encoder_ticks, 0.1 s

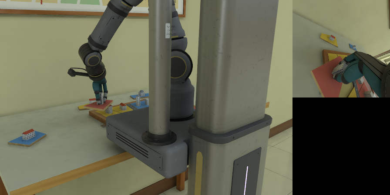R joints -51 8 -12 136 -52 47 127, 358 107 96, 0 0 -100, 68 -74 1, 17, tips 13 23 104, 18 52 106, 3 54 105. Torso joints 538. Base. Camera -530 552 378, 77 -58 -27, -60 -80 0
1465,2136,1907,3597,1454,2587,3490,17,13,23,104,18,52,106,3,54,105,538,0,0,2048

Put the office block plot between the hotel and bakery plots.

1491,2140,1884,3594,1501,2626,3530,2,14,29,103,18,47,104,3,53,105,538,0,0,2048
